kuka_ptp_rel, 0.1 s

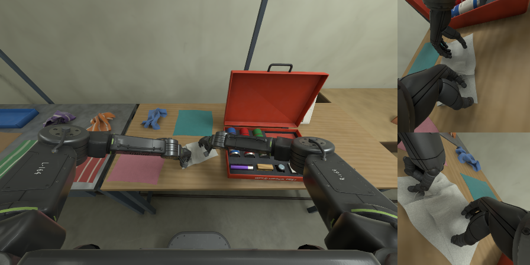R joints 66 26 -100 82 41 -36 46, 553 -31 13, 1 1 -100, 82 58 1, 50, tips 12 8 105, 18 70 105, 3 70 105, -11 71 102, -23 72 92. L joints 76 32 -114 100 46 -45 56, 465 72 16, -17 12 -98, -81 55 20, 15, tips 13 -20 105, 13 -58 105, 5 -37 62, -8 -34 56, -18 -33 50. Torso joints 775. Base. Head 0 49. Camera 131 0 642, 66 0 -75, 0 -100 0

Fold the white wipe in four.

R: GRIP(34.5)
R: SET_thumb({thumb_x 0.0, thumb_y 6.9, thumb_z -2.0})
R: SET_index({index_x 0.0, index_y -3.1, index_z -1.0})
R: SET_middle({middle_x 0.0, middle_y -2.2, middle_z -1.0})
L: PTP_REL {A1 -0.03, A2 0.42, A3 -0.07, A4 0.30, A5 -0.18, A6 0.09, A7 -0.03}
L: GRIP(15.2)
